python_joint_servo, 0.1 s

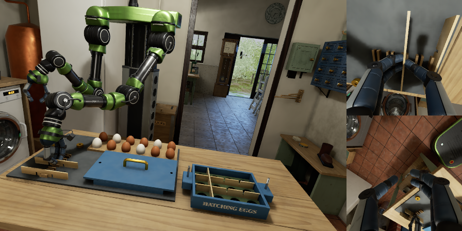R joints 5 1 137 -22 -93 -161, 468 -304 179, 11 -8 -99, -82 56 -14, 25, tips 0 -22 145, 12 20 146, -12 20 146. L joints -18 35 65 -18 -70 -147, 686 46 39, -10 -2 -99, 97 22 -10, 0, tips 0 8 145, 12 -8 146, -12 -8 146. Torso joints 599. Base. Camera 1198 645 501, -92 -25 -32, -30 95 12
right.servo_j([0.083, 0.011, 2.384, -0.376, -1.620, -2.802])
right.gripper.move(0.025)
right.move_thumb(0.000, -0.022, 0.145)
right.move_index(0.012, 0.020, 0.146)
right.move_middle(-0.012, 0.020, 0.146)
left.servo_j([-0.320, 0.603, 1.128, -0.315, -1.222, -2.564])
left.gripper.move(0.000)
left.move_thumb(0.000, 0.008, 0.145)
left.move_index(0.012, -0.008, 0.146)
left.move_middle(-0.012, -0.008, 0.146)
torso.move(0.599)
base.move(0.000, 0.000, 0.000)

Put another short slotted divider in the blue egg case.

right.move_index(0.012, 0.021, 0.146)
right.move_middle(-0.012, 0.021, 0.146)
left.servo_j([-0.318, 0.610, 1.217, -0.306, -1.312, -2.596])
left.gripper.move(0.001)
left.move_thumb(0.000, -0.006, 0.138)
left.move_index(0.012, 0.004, 0.141)
left.move_middle(-0.012, 0.004, 0.141)
